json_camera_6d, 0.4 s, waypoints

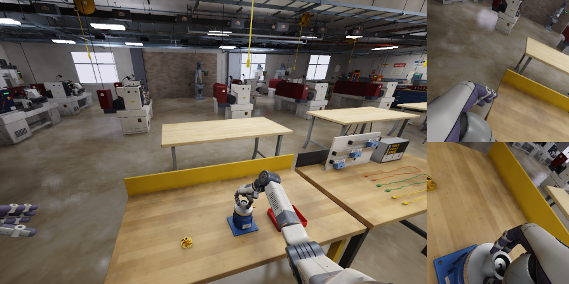R 156 324 848, 1 92 40, -80 -24 56, 34, tips 16 22 124, 25 69 125, 6 72 125, -10 41 56, -22 41 51. L -440 187 393, 61 32 72, 72 15 -68, 96, tips 15 12 123, 21 -106 124, 4 -106 125, -13 -107 122, -28 -104 102. Base. Camera 1643, 0 -92 -40
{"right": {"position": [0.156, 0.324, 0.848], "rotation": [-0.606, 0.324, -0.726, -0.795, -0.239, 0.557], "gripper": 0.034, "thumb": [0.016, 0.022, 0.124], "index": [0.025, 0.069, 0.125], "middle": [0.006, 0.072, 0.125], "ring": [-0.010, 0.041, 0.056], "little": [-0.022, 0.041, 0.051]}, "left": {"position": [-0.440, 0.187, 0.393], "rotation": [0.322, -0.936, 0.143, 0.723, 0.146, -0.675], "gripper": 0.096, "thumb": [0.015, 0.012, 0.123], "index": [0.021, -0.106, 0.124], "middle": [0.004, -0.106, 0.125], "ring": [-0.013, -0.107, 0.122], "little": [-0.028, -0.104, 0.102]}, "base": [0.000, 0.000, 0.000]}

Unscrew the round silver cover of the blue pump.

{"right": {"position": [0.159, 0.322, 0.852], "rotation": [-0.195, 0.397, -0.897, -0.981, -0.080, 0.178], "gripper": 0.018, "thumb": [0.014, 0.057, 0.111], "index": [0.022, 0.054, 0.121], "middle": [0.005, 0.054, 0.118], "ring": [-0.010, 0.043, 0.055], "little": [-0.021, 0.042, 0.051]}, "left": {"position": [-0.440, 0.186, 0.395], "rotation": [0.323, -0.935, 0.145, 0.723, 0.145, -0.676], "gripper": 0.096, "thumb": [0.015, 0.012, 0.123], "index": [0.021, -0.106, 0.124], "middle": [0.004, -0.106, 0.125], "ring": [-0.013, -0.107, 0.122], "little": [-0.028, -0.104, 0.102]}, "base": [0.000, 0.000, 0.000]}
